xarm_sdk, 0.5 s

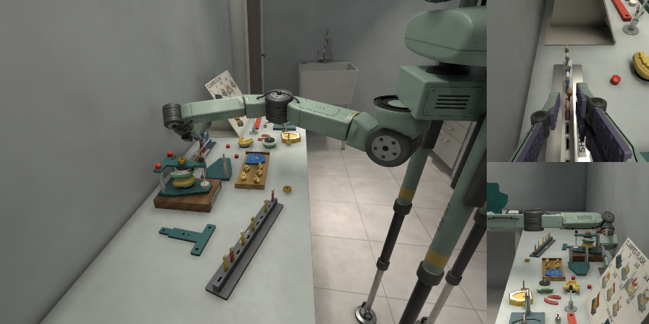R 908 -219 81, 5 -75 -66, -100 -6 0, 20. Base. Camera 427 691 503, 26 -84 -48, -96 -27 -5
arm.set_servo_cartesian([907.6, -219.4, 80.9, -179.9, -49.0, -86.4])
arm.set_gripper_position(143)
base.move(0.0, 0.0, 0.0)

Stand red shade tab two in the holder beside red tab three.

arm.set_servo_cartesian([907.6, -219.4, 94.3, -179.9, -48.9, -86.4])
base.move(0.0, -0.1, 0.0)
